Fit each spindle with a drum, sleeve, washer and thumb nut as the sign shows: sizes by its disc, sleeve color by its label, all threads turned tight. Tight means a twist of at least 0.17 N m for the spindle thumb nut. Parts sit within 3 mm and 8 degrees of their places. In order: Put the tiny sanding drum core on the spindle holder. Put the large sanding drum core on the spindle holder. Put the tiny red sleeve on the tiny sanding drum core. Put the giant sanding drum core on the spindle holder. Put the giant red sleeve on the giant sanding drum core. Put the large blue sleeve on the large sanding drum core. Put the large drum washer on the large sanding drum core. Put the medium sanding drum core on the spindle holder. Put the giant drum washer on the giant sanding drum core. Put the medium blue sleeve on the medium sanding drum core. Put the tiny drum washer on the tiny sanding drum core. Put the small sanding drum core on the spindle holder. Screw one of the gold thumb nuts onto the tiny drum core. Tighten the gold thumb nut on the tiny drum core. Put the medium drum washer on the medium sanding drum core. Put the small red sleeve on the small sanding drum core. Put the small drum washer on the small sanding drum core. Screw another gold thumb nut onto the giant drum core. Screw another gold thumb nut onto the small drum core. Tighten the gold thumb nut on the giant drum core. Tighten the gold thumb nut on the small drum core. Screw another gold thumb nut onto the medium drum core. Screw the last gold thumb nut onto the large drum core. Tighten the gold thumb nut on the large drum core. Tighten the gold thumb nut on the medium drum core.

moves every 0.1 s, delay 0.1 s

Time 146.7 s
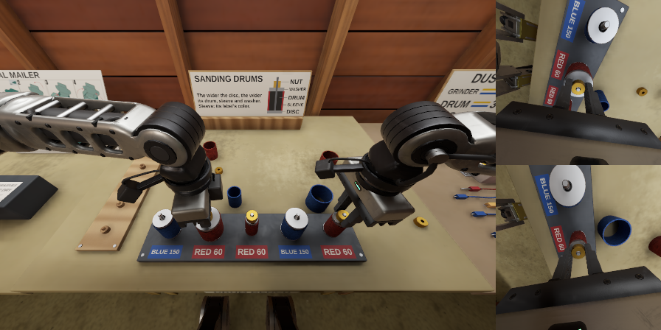C547 R552584290500600500493500600024e621530269 L478584291500600500488500599024e407529297 E500547

R500500500500478500510 L500499501500477500510
R500500500500455500508 L500499501500454500509
R500500500500445500500 L500500500500445500500e500497500
R500500500500445500500 L500501500500445500500
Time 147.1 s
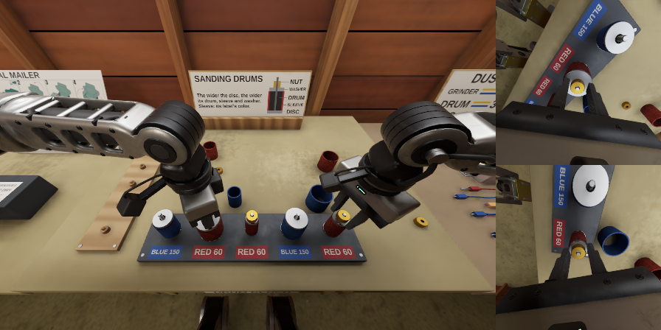C547 R552584290500600500453500588032e621530269 L478584291500600500448500585033e406529297 E500547

R500500500500445500500 L500500500500445500500
R500500500500445500500e499497501 L500500500500445500500
R500500500500445500500 L500500500500445500500
R500500500500445500500 L500500500500445500500
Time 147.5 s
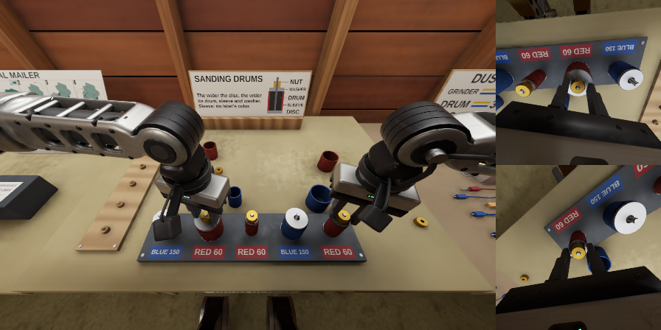C547 R552583290500600500401500517032e621529269 L478584291500600500401501511033e406529297 E500547

R500500500500445500500 L500500500500445501500e501497501
R500500500500445500500 L500500500500444501500
R500500500500445500500 L501500500500444500500
R500500500500445500500 L500500499500445500500
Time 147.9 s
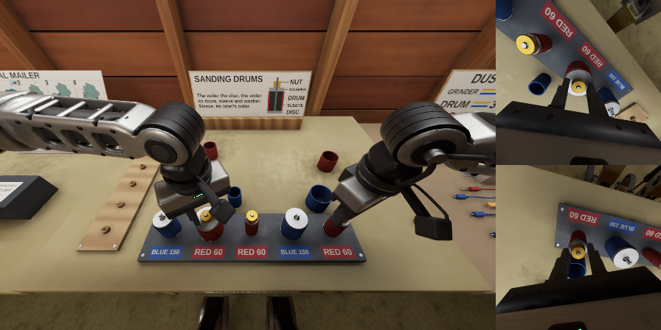C547 R552584290500600500420500440032e621530269 L478584291500600500424500435033e406529297 E500547

R500500500500445500500 L500500500500445500500
R500500500500445500500e500498500 L500500500500445500500e500498501
R500500500500445500500 L500500500500445500500
R500500500500445500500 L500500500500445500500
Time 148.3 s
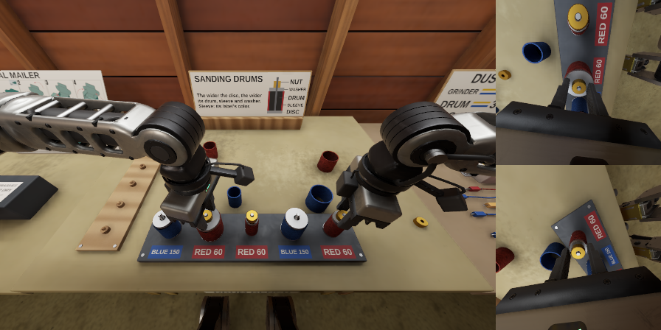C547 R552584290500600500479500402032e621530269 L478584291500600500485500401033e406529297 E500547

R500500500500445500500 L500500500500445500500
R500500500500445500500 L500500500500445500500
R500500500500445500500e500497500 L500500500500445500500e501498501
R500500500500445500500 L500500500500444500500
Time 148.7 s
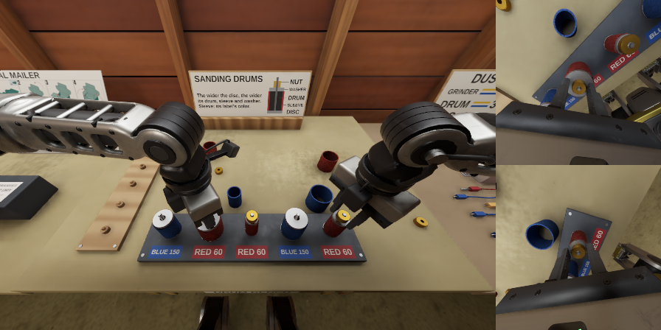C547 R552584290500600500556500417032e621531269 L478584291500600500561500421033e406530297 E500547

R500500500500445500500 L500500500500444500500
R500500500499445500500 L500500500500445500500
R500500500500445500500 L500500500500445500500
R500500500500445500500e500498500 L500500500500445500500e500498501
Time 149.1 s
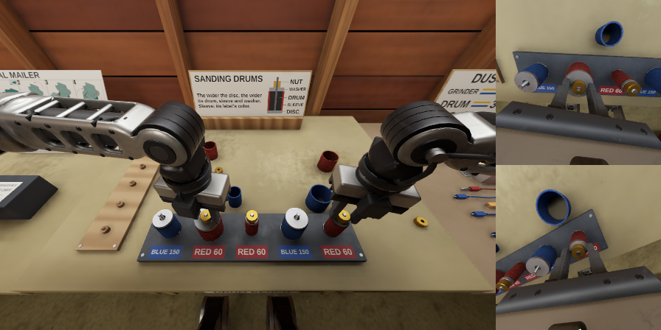C547 R552584290500600500599500484032e621530269 L478584291500600500600500491033e406529297 E500547

R500500500500445500500 L500500500500445500500
R500500500500445500500 L500500500500445500500
R500500500500445500500 L500500500500445500500
R500500500500449500500 L500500500500448500500
